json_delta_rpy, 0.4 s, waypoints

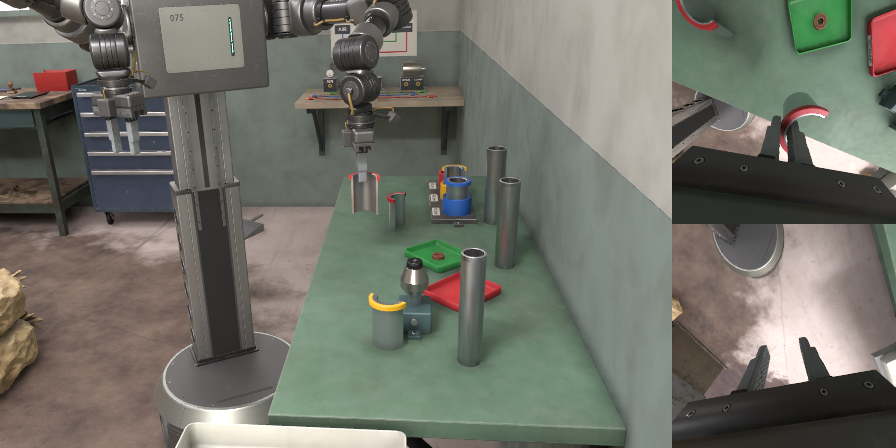R 453 -260 329, 0 0 -100, 76 65 0, 42. L 570 260 216, 0 0 -100, 96 -29 0, 11. Base. Camera 1866 -339 646, -86 35 -36, 39 92 -4

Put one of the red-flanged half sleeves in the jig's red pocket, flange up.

{"right": {"position": {"x": -1.6, "y": 0.1, "z": 0.7}, "rotation": {"roll": 0.0, "pitch": -0.1, "yaw": 0.0}}, "left": {"position": {"x": -1.3, "y": 1.0, "z": 1.8}, "rotation": {"roll": 0.0, "pitch": -0.1, "yaw": 0.0}, "grip": 0.06}, "base": {"forward": 0.3, "left": 0.0, "turn_left": 13.8}}
